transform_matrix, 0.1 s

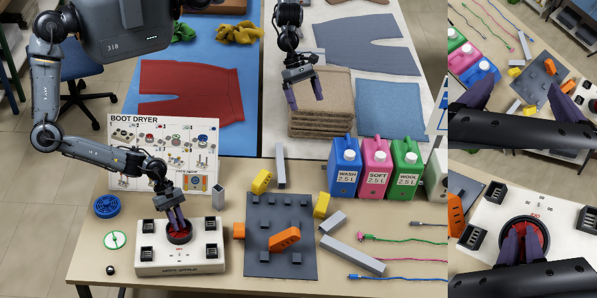R 517 -43 965, 65 7 -76, 12 -99 1, 16. L 471 451 1295, 61 5 -79, 9 -100 0, 94. Base. Camera 1569 -390 2383, -65 32 -69, 44 90 0
right matrix: 0.754 0.121 0.645 0.517 0.096 -0.993 0.074 -0.043 0.649 0.006 -0.760 0.965; gripper: 0.016
left matrix: 0.785 0.088 0.614 0.471 0.070 -0.996 0.054 0.451 0.616 0.000 -0.788 1.295; gripper: 0.094
base: 0.000 0.000 0.000

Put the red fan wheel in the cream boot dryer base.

right matrix: 0.755 0.122 0.644 0.517 0.096 -0.993 0.075 -0.043 0.649 0.006 -0.761 0.957; gripper: 0.000
left matrix: 0.784 0.088 0.614 0.471 0.070 -0.996 0.054 0.451 0.616 0.001 -0.787 1.295
